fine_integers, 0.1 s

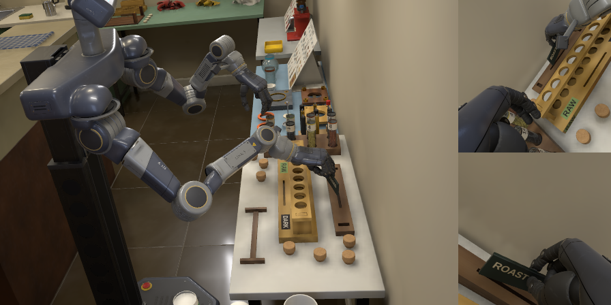R 671 -33 89, 36 0 -93, 93 -2 36, 0, tips 18 54 119, 22 69 126, 5 33 84, -10 40 66, -21 39 59. L 463 219 219, 0 0 -100, -90 43 0, 48, tips 15 -15 124, 23 -78 125, 6 -78 125, -10 -40 66, -21 -39 60. Base. Camera 553 -1297 929, -11 86 -50, 99 7 -11
67144,-3266,8931,20364,20039,3768,0,1839,5355,11909,2208,6857,12639,508,3330,8400,-956,4033,6591,-2111,3894,5944,46268,21901,21898,-16692,26595,4,4810,1498,-1502,12415,2329,-7806,12541,639,-7819,12494,-995,-4002,6619,-2122,-3883,5974,0,0,0

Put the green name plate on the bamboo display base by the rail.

63200,-2755,11871,20263,19972,3756,49,1769,5605,11763,2160,6277,12520,528,3286,8249,-961,4051,6591,-2093,3884,5939,46267,21892,21881,-16696,26594,1,4866,1504,-1477,12419,2361,-7892,12542,636,-7899,12526,-959,-4030,6623,-2066,-3856,5917,-2,1,1
